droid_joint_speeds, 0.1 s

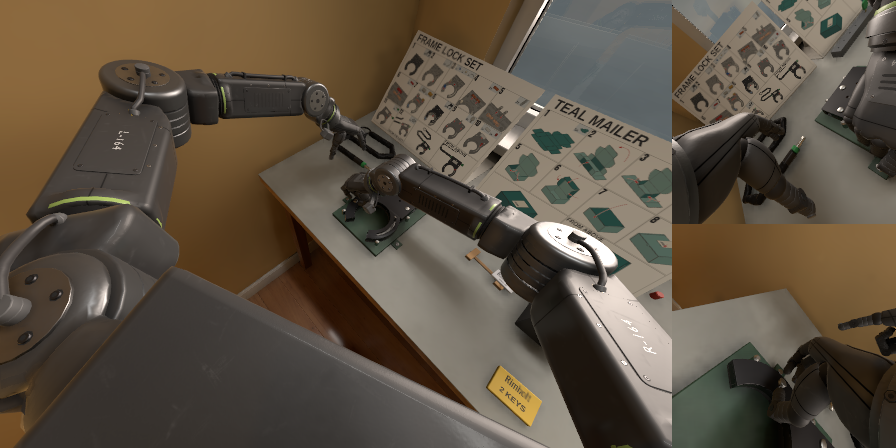R joints 68 1 -92 65 70 -42 -8, 533 152 813, 8 -3 -100, 31 95 0, 12, tips 14 22 91, 15 57 92, 5 37 63, -8 34 56, -18 33 50. L joints 91 44 -110 75 107 -35 -17, 633 221 891, 0 0 -100, -76 65 0, 81, tips 13 11 103, 20 -89 104, 6 -90 105, -9 -33 55, -18 -33 50. Torso joints 711. Base. Camera 118 30 1368, 49 22 -84, 40 -91 0

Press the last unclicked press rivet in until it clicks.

[0.00, -0.03, 0.00, -0.04, 0.02, 0.00, -0.02, 0.86, 0.000, 0.000, 0.000, 0.000, 0.000, 0.000, 0.000, 0.000, 0.000, 0.000, 0.000, 0.000, 0.000, 0.000, 0.000, 0.00, 0.00, 0.00, 0.00, 0.00, 0.00, 0.00, 0.00, 0.000, 0.000, 0.000, 0.000, 0.000, 0.000, 0.000, 0.000, 0.000, 0.000, 0.000, 0.000, 0.000, 0.000, 0.000, 0.000, 0.000, 0.000, 0.00]
